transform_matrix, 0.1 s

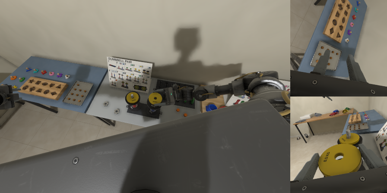R 390 -156 272, 19 96 -21, 98 -19 0, 90. L 538 609 393, 65 28 -71, 76 -25 60, 40. Base. Head -14 62. Camera 113 -15 861, 46 -11 -88, -24 -97 0
right matrix: 0.036 0.981 0.191 0.390 0.204 -0.194 0.959 -0.156 0.978 0.005 -0.207 0.272; gripper: 0.090
left matrix: 0.006 0.763 0.646 0.538 0.927 -0.247 0.283 0.609 0.376 0.597 -0.709 0.393; gripper: 0.040
base: 0.000 0.000 0.000
head: -0.241 1.080

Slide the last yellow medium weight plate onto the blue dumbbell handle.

right matrix: 0.042 0.981 0.190 0.389 0.194 -0.194 0.962 -0.156 0.980 -0.004 -0.198 0.267; gripper: 0.080
